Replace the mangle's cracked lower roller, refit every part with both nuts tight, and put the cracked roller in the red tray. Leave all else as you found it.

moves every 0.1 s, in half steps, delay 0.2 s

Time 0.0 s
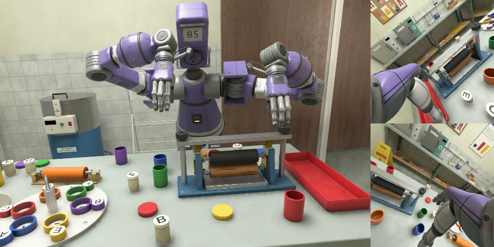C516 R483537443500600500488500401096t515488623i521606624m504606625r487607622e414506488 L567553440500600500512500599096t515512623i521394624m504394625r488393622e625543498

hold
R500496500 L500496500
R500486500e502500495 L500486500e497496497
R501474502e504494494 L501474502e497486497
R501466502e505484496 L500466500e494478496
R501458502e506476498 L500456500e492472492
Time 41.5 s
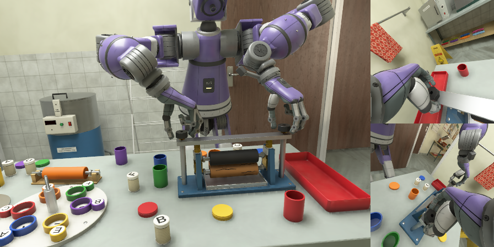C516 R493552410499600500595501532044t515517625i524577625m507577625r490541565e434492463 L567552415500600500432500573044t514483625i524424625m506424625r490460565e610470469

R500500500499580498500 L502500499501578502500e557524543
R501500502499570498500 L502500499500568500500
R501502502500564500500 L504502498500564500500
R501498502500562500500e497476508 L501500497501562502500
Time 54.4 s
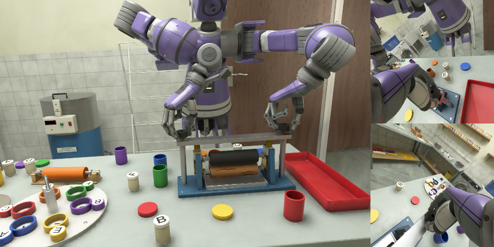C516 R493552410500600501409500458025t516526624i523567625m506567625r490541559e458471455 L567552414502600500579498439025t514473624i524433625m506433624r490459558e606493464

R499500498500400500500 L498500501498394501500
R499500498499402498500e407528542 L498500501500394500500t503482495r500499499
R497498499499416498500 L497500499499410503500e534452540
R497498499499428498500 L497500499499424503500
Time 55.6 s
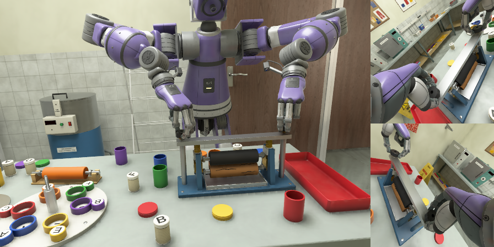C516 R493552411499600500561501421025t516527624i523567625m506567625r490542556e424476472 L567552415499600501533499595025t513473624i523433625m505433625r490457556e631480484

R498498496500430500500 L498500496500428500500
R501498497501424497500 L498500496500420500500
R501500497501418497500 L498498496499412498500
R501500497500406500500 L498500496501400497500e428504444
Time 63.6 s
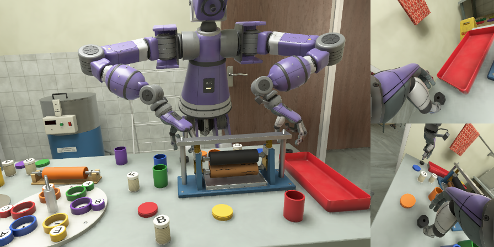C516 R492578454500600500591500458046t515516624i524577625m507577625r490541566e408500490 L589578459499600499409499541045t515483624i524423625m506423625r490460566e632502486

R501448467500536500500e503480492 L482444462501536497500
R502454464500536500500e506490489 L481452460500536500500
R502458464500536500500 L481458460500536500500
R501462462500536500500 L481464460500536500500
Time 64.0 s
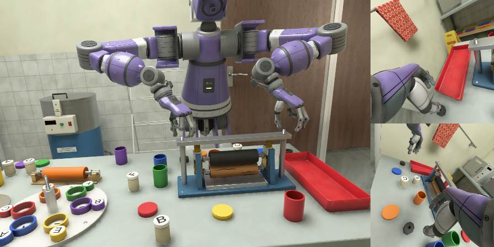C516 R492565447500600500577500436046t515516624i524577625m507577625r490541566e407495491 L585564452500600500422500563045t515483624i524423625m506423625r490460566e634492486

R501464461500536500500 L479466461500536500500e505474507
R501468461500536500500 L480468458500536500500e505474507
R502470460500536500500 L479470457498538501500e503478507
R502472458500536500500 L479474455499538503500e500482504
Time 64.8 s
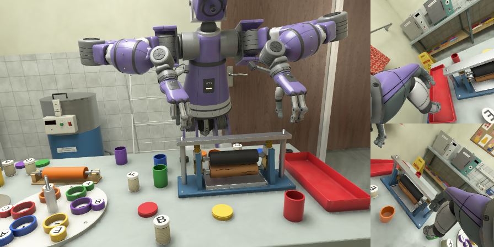C516 R493551429500600501534500406046t515516624i524577625m507577625r490541566e413493481 L576550434500600501466499594045t515483624i524423625m506423625r490460566e635482488

R502488428500530500500e539490459 L466490430498530501500
R500504435500522500500e532494469 L468504435499524503500
R500522454500514500500 L476522454501514502500
R502534473 L486534473500506500500
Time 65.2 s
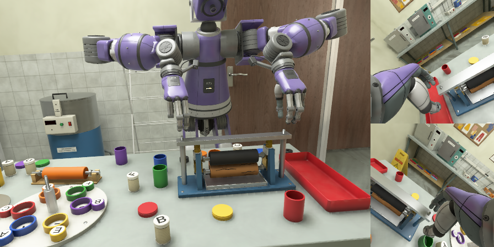C516 R493547415500600501511501401046t515516624i524577625m507577625r490541566e421491473 L569547420500600500489500599045t515483624i524423625m506423625r490460566e631480484

R500538489498502501500 L495540489
R499532498 L499534498
R501526502 L501526502
R501516502 L500514500
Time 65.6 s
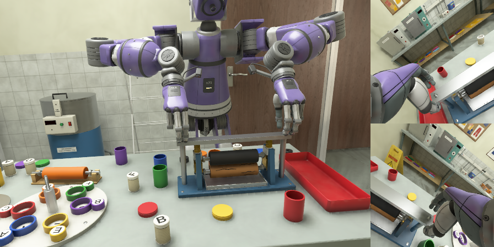C516 R493554410500600500506500400046t515516624i524577625m507577625r490541566e425494469 L567554414500600501494499600045t515483624i524423625m506423625r490460566e627483479

R500506500 L500506500
hold
hold
hold
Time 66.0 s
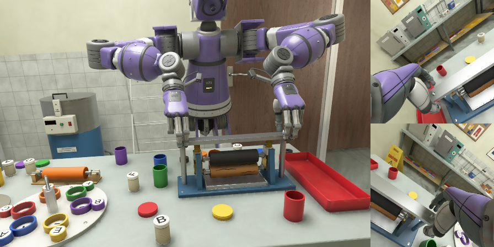C516 R493557410500600500506500400046t515516624i524577625m507577625r490541566e425496469 L567557415500600501493499600045t515483624i524423625m506423625r490460566e626485478

Rt500506500i500495500m500495500 Lt500494500i500505500m500505500
Rt500511500i500489500m500489500 Lt500489500i500511500m500510500
Rt500512500i500488500m500488500 Lt500488500i500512500m500511500
Rt500505499i500498499m500498499 Lt501495499i500502500m500502500
Rt502519495i499493498m499493497r500500498 Lt502482495i499507498m500506497r500499498
Rt504536485i498485495m499485493r500500497 Lt504465486i498515495m499514494r500500497
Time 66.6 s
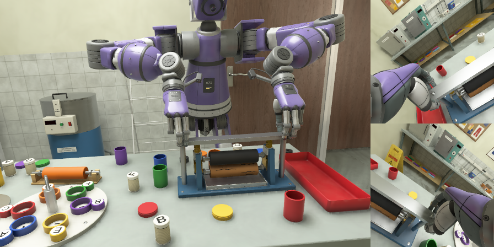C516 R493557410500600500506500400029t515524625i524569625m507569625r490541566e425496469 L567557415500600501493499600029t515476625i524431625m506431625r490460566e626485478

Rt505542480i497478493m499479491 Lt505458480i497521492m499520491
Rr500500497 Lr500500497
R499492498t505541480i497476492m499477490r500500497 L499492498t505458480i497523492m499522491r500500497
R499480498t505540480 L499480498
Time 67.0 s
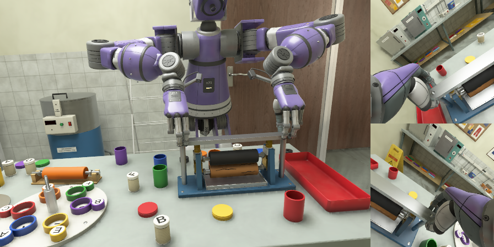C516 R493557411500600500506500400026t515528624i524569625m507569625r490541563e425496469 L567557415500600501494499600026t515473624i524432625m506432624r490460563e626485479

R499466498t504538483i498479493m498480492r500500497 L500464500t505461482i498521493m499520492r500500497e505476507
R500454500t503535485i498482494m497483493 L500454500t504464484i498518494m500517493e506470508
R494452507t503531487i498484495m497485494r500501497 L493454505t504468487i498516495m500515494r500499497e502474506
R481456517t502528490i498486496m499486495 L481456517t503471489i498514496m499514495e499478503
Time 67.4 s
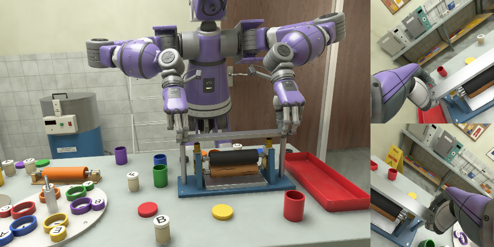C516 R493553410500600500506500400025t516527624i524567625m508568625r490541560e425494469 L567553415500600500494499600025t515473624i524433625m506433625r490460560e627483479

R460466533t502526491i498487497m500487496r500501498 L460466534t502473490i498513496m499513495e488482492
R437474551t502525492i498488497m500488496r500501498e445484558 L439476550t502474491m499512495r500499499e476482484
R423490563t502523492 L423488563t502476492i498512497m500512496e463488470
R416496568t502522493i499488497m499489496r500501499 L416494568t502477493m499511496r500499499e454490463
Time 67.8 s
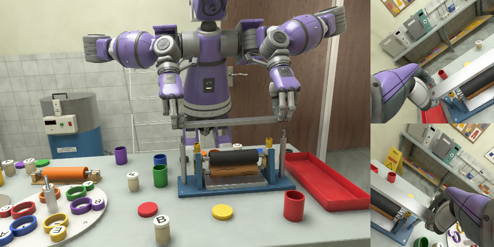C516 R489544414500600500506500400026t515527624i524568625m507568625r490542557e420490474 L563544418500600500493500600026t515473624i524432625m506432625r490459557e626478479

R417508570 L417508570r499499499e445496458
R414510569t502524492i499487496m499487495 L415512571t502475492m499512495e430498454
R416516568t502525491 L416516568e426504453
R414522569t502526491 L416522568t502473490i499514496m500513495e411508453
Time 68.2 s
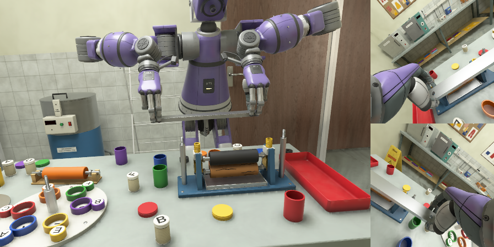C516 R472543428500600500506500400026t515527624i524568625m507568625r490543556e406490493 L545543432500600500493500600026t515474624i523432625m506432625r490458556e616476472

R414526569t502527491i498486496m499486495 L417526570t503471490m500514495
R418530568t502528490 L420530567t503471489i498515495
R418534568 L418534568t503470489m499515494
R421538564 L422538566m499514494e394534476
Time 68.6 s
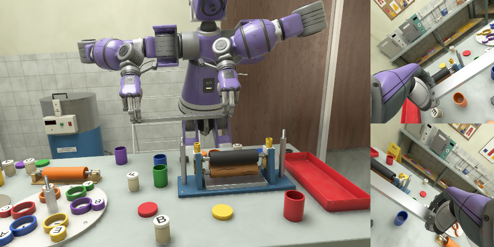C516 R456547441500600500506500400026t515527624i524568625m506568625r490543555e398492519 L530547445500600500493500600026t515473624i524432625m506432625r489457555e598478462

R423544563e515494607 L425544565e390538486
R426550560e520492592 L427550559e400562495
R426558560e521488576 L427558559e413602505
R432564555e518486553 L434564554e429626517
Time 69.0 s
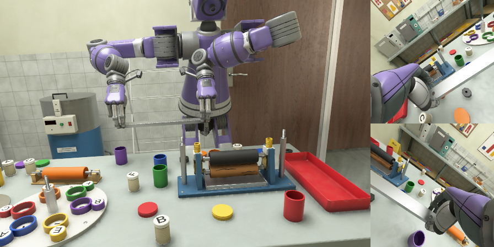C516 R437556456500600500507500400026t515527624i524568625m506568625r490543555e399491544 L511556461500600500493500600026t515473624i523432625m506432625r489457555e575486456

R441574549e512492532 L441574549e444632531
R448584542t502527491e505504511 L449584544e460628543
R461584532e498518496 L463586531e479614548
R476582521e495532489 L478586520e497598545
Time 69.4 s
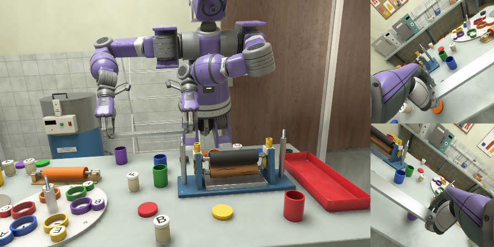C516 R424568467500600500506500400026t515527624i524568625m506568625r490543555e403489557 L498568471500600501493499600026t515473624i523432625m506432625r489457555e558510460

R489566509 L492570508e509576537
R496548502 L498550501e517556530
R500530500 L502532499t502471489i499514496e516538522
R502518499t502526491i498487496m500488495 L504522498e513526516
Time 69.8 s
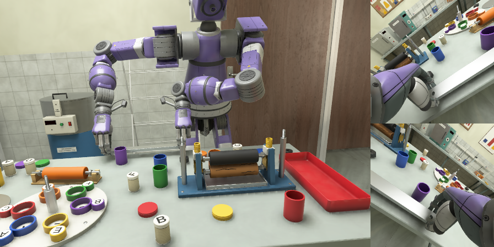C516 R417586473500600500506500400026t515526624i524568625m506568625r490543555e402494555 L490585478500600501493499600026t515473624i523432625m506432625r489457555e555531469

R500510500 L504512498e510516509
L502504499
hold
Rt502527490m499487495
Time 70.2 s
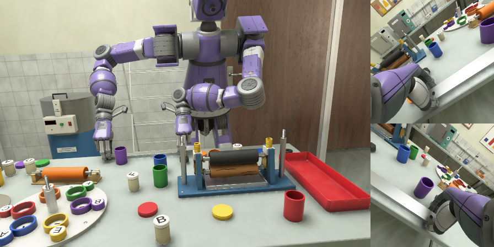C516 R417592473500600500506500400026t515526624i524568625m507568625r490543555e402498554 L490592478500600501494499600026t515473624i524432625m506432625r489457555e558537473

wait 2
R500502500t501514496i499493498m500493497 Lt501485496i499507498m500507498
Rt500500501i500499500m501500500 Lt499500500i500501500m500501500e505508507
Rt500499500i500501500m500501500 Lt500501500i500499500m500499500
Rt500499500i500502500m500502500 L500502500t500501500i500498500m500498500
Rt500499499i500502500m500502500 L500502500t500501500i500498500m500498500
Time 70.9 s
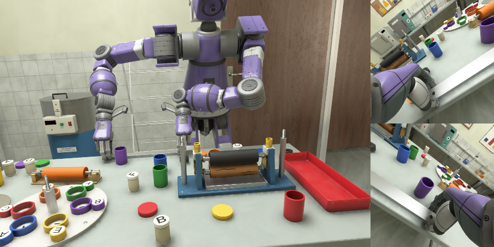C516 R417592473500600500506500400028t515525624i523568625m507568625r490543555e402498554 L490592478500600501493499600028t515474624i524432625m507432625r489457555e558538474

Rt500498500i500503500m500503500 Lt500502500i500497500m500497500
Rt500493500i500506500m500506500r500499504 Lt500507500i500495500m500494500r500501504
Rt500492500i500507500r500499505 Lt500505500m500496500r500501505
Rt500492500i500507500r500499506 Lr501501505
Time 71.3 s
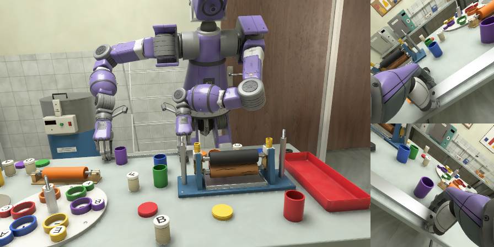C516 R417592473500600500506500400032t515524624i524570625m507571625r490543555e402498554 L490592478500600501494499600032t515477624i524429625m507429625r489457555e558538474

Ri500505500m499501500r500499506 Lr501501506
Rt500501500r500499505
Lr500501504e505510507
Rr500499502
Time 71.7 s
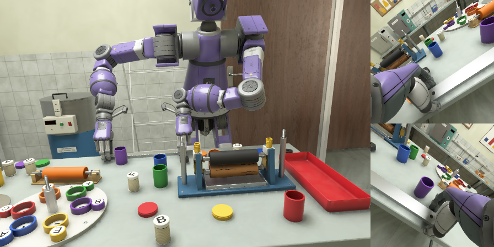C516 R417592473500600500506500400046t515516624i524577625m507576625r490541562e402498554 L490592478500600501494499600041t515481624i524425625m507425625r490459562e558538474

Le507516510
R500490500i500500501m500500501 L499488498r500500501e507516512
R500472500i500499501 L500472500e505516513
R505446496500498500500t500501500i500497500m500499500 L507456495500502500500e512512508
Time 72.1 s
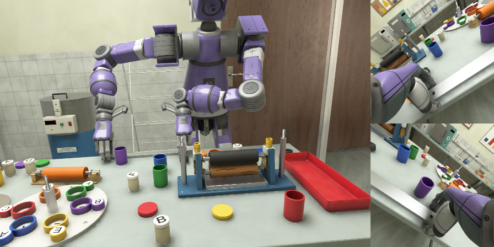C516 R417592473500600500506500400044t515518624i524579625m506576625r490540566e402498554 L490592478500600501494499600042t515482624i524425625m507425625r490460565e559541476

R513418490501494502500i500496500 L518450486500504500500e523510503
R531406480502486504500 L533448466499512498500e541488485
R548412469501478506500 L549448451499522494500e563464464
R561424459499470507500 L556452443501530491500e575450457
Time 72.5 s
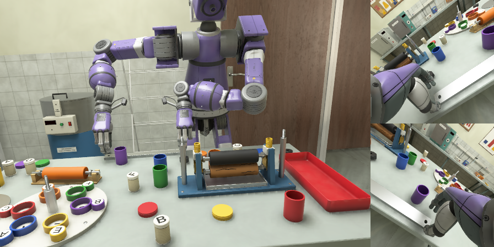C516 R417584473500600500507500400043t515518624i524577626m506575625r490540566e402490556 L491585477500600501495499600042t515482624i524425625m507425625r490460566e562543477

R567436454499466509500 L555460446501534491500e580448464
R567450454499462509500 L551468452501536491500e577448471
R564460457498462510500 L545472457498536490500
R563468458497462508500 L541476459498538490500
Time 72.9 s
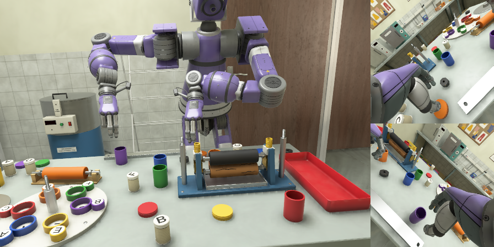C516 R430565464494600499528501404041t515519624i524575626m506575625r490540566e401484551 L503574465505600500515499599042t515482624i524425625m507425625r490460566e577534470

R559472460495462509500 L540478461498538490500
R557478460495462509500 L539480464498536490500
R556482463495464509500 L538482466497536493500e561468506
R556484463494464507500 L536482467497536493500e561468511
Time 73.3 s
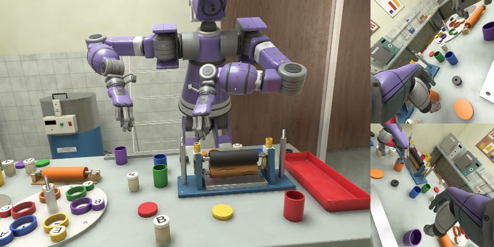C516 R441558456489599495551502414041t515519624i524575626m506575625r490540566e398486538 L512569457511599497538498592042t515482624i524425625m507425625r490460566e592524466

R556484463494462507500 L538482466494536492500e557462511
R556486463492462508500 L537484465494536492500
R556488463492462508500 L538486466495536493500
R555488461492464506500 L538484466495536493500
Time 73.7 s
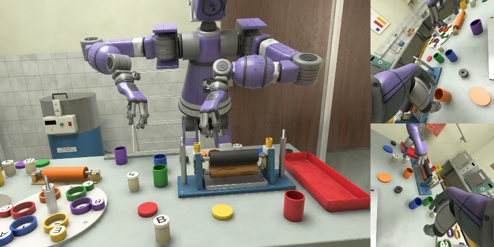C516 R453554448485598488572503431041t515519624i524575626m506575625r490540566e398490525 L520565450516598491561497579042t515482624i524425625m507425625r490460566e604516468

R560490461492462506500 L540484466492538492500
R560492461492462506500 L539486464493536494500
R563494458491462504500 L543484462493536494500
R567494454492462501500e530508422 L546484461493536494500
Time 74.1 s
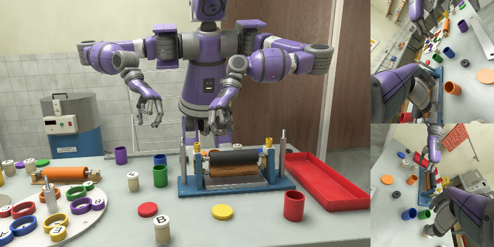C516 R467551439485596477590504456041t515519624i524575626m506575625r490540566e400494510 L529561441518596481582496557042t515482624i524425625m507425625r490460566e615508472

R570496450490464502500 L549484457491538495500
R575498446491466504500 L553482451492536497500
R584502442492468501500 L562480445492536497500
R584506442494472501500 L564480442492532497500
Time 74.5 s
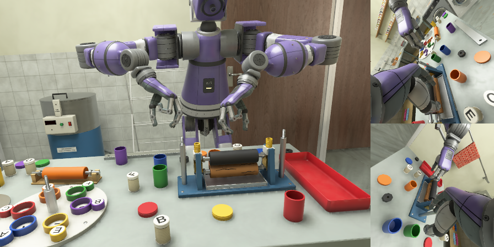C516 R481550429490594467598504483041t515519624i524575626m506575625r490540566e406496494 L538558433515594471594495533042t515482624i524425625m507425625r490460566e624501477

R574512449494482501500 L562484445493524499500e518478516
R557514460496490500500 L550488455495514498500
R537516474 L534496468497508499500
R518514486 L518502481
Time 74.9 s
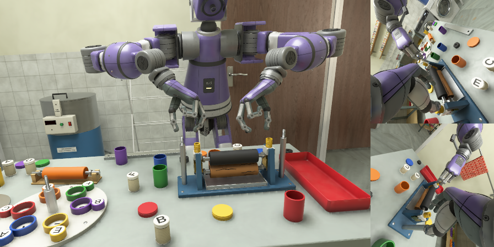C516 R496551418496592462600505501041t515519624i524575626m506575625r490540566e418500477 L550554422509593464599495513042t515482624i524425625m507425625r490460566e630495482

L508502492
hold
hold
hold
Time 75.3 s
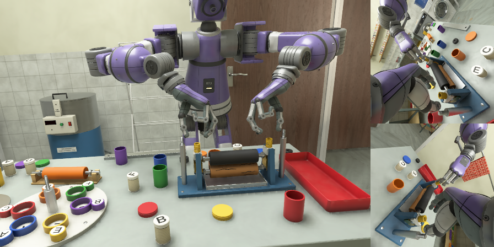C516 R504554413497592461600505504041t515519624i524575626m506575625r490540566e423502472 L556553416508592462600495508042t515482624i524425625m507425625r490460566e630495482

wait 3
Rt500504500i500494499m500495500 Lt500495500i500505500m500505500
R500504500 L500504500
R500518500i500495500m500495500 L500518500t500495500i500505500m500505500
R501532502500498500500t499500500i500501500m501500500 L501534502t500495499
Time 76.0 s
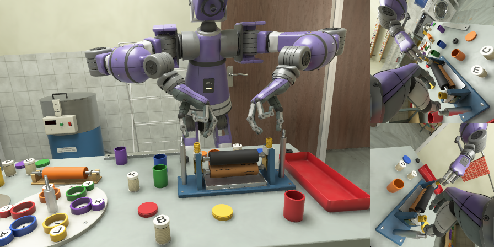C516 R504553413497592461600505504039t515519624i524574626m506574625r490540566e422502472 L556553416508592462600495508040t515481624i524426625m507426625r490460566e630495482

R500542500t500507499i500497500m500496499r500500499 L501544502t501487497i499506499m499506498r500500497
R500546500t500501500i500499500m500499500r500501500 L500546500t500498500i499502500m500501500r500500499
R500540500t500504500i500497500m500497500 L500540500t500503501i500499500m500499501r500500501
R500530500t500499501i500501501m500501501r500500501e504506498 L500530500m500497501r500500502
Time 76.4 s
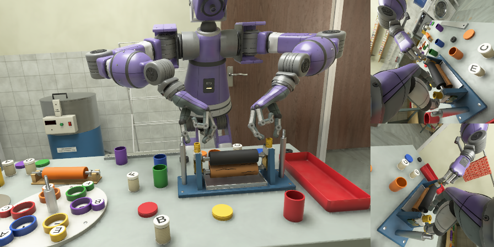C516 R504559413497592461600505504032t515523624i524570625m506570625r490540566e423504472 L556559416508592462600495508026t515473623i524432625m507432625r490460566e630498482

R500520500i500501500 L501522502
R500516500 L500516500
Rm500501500
hold
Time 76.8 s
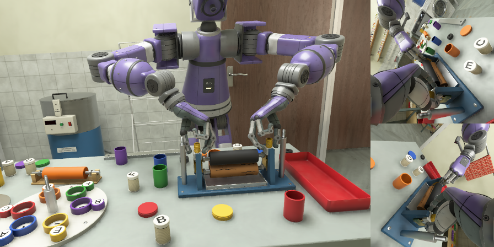C516 R504566413497592461600505504028t515525624i524568626m506568625r490540566e424507472 L556566416508592462600495508029t515475624i524431625m506431625r490460566e629501482

hold
hold
hold
hold
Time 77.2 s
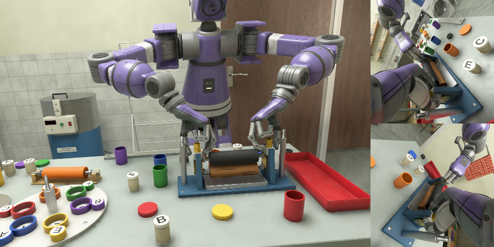C516 R504567413497592461600505504029t515525625i524569625m506569626r490540566e424507472 L556567416508592462600495508030t515475624i524431625m506431625r490460566e629502482

Rt500506500i500495500m500494500 Lt500494500i500504500m500505500
hold
Rt500506500i500495500m500494500 Lt500494500i500504500m500505500
Rt500501500m500499500 Lt499500500i500505500m500502500
Rt501517494i499492497m500492496r500500498 Li500502500m500499500
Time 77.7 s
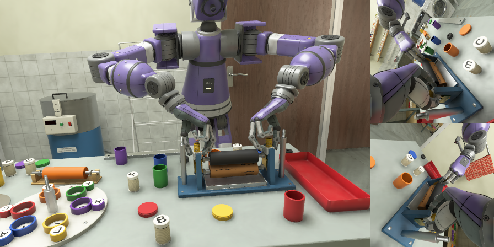C516 R504567413497592461600505504024t515527625i524567625m506566626r490540566e424507472 L556567416508592462600495508025t515473625i524433625m506433625r490460566e629502482

Rt503532487i498485495m499485493r500500497 Lt501483495i499507498m500508497r500500499
Rt504536483i498483493m499482491r500500497 Lt504466486i498513495m499515493r500500497
Rt504533485r500500497 Lt506459480i497518493m499519491
R501486502t504533485i497483494r500500497 L498486501t505462482r500500497
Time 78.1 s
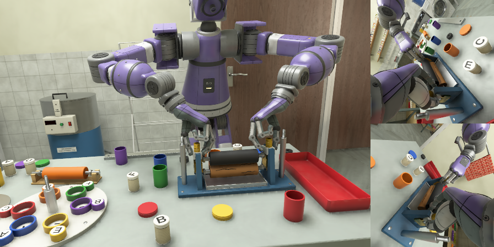C516 R504567413497592461600505504019t515531624i524564625m506564625r490540565e424507472 L556567416508592462600495508021t515471625i524436625m506435625r490460566e629502482

R501462502t504532486r500500497 L498462501t505464482r500500497
R499444503500502500500t504531487i497484495m499483493r500500497 L494446507t505465484m499518492e508470503
R495448509500504500500t503529488i498484495m499484493r500501497 L489450520500496500500t504468486i497516494m499517493r500500497
R491462519500506500500t503527489i498485495m499485493 L480468539500490500500t504470487m499516493r500500497
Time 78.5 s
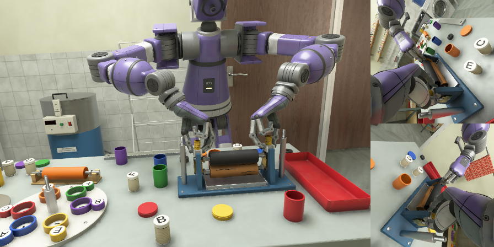C516 R504566413497592461600505504018t515531624i524564625m507564625r490540562e423506472 L556565416508592462600495508018t515469624i524436625m506436625r490460563e629501482

R484476529500510500500t503526490i498486495m499485494r500501498 L467486560500480500500t504472488i498514495m499515494
R480490539500516500500t503524491i499487496m499486494r500501498 L459500572500470500500t503473489m500514494r500499497
R475504548500522500500t502523491m499487494 L459508572500464500500t503474490i499513496m500513495
R475516548502526499500t502523492i499488496r500501499 L463512561500462500500t502475491
